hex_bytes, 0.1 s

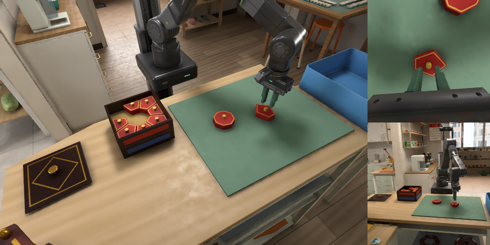R 287 541 611, 0 100 0, -62 0 78, 26. Base. Camera 616, -4 72 69, 100 6 0

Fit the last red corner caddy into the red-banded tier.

8027FD84F800800800C44800800800
